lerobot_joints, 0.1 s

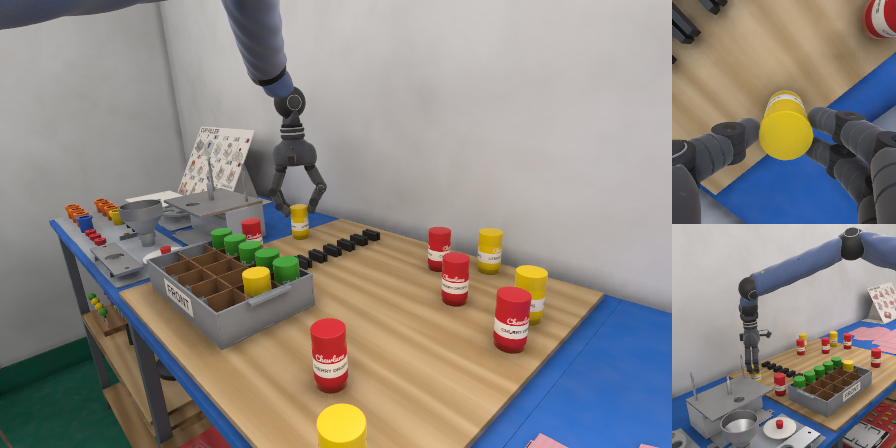R joints 109 -15 -121 65 -65 31 27, 818 294 97, 0 0 -100, -82 57 0, 39, tips 0 -32 177, 15 30 178, -15 30 179. Torso joints 622. Base. Camera 373 -635 388, 49 81 -32, 85 -53 -5
{"j1.pos": 108.9, "j2.pos": -14.7, "j3.pos": -120.6, "j4.pos": 64.9, "j5.pos": -64.7, "j6.pos": 30.7, "j7.pos": 26.6, "grip.pos": 26, "thumb_x.pos": 0.0, "thumb_y.pos": -31.6, "thumb_z.pos": 177.2, "index_x.pos": 15.2, "index_y.pos": 29.7, "index_z.pos": 178.4, "middle_x.pos": -15.2, "middle_y.pos": 29.8, "middle_z.pos": 178.5, "t1.pos": 622.1, "forward.pos": 0.0, "left.pos": 0.0, "turn_left.pos": 0.0}

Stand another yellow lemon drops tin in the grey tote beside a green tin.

{"j1.pos": 108.9, "j2.pos": -14.7, "j3.pos": -120.5, "j4.pos": 65.0, "j5.pos": -64.7, "j6.pos": 30.7, "j7.pos": 26.6, "grip.pos": 16, "thumb_x.pos": 0.0, "thumb_y.pos": -24.8, "thumb_z.pos": 175.2, "index_x.pos": 15.2, "index_y.pos": 24.7, "index_z.pos": 177.0, "middle_x.pos": -15.2, "middle_y.pos": 25.7, "middle_z.pos": 177.9, "t1.pos": 622.1, "forward.pos": 0.0, "left.pos": 0.0, "turn_left.pos": 0.0}
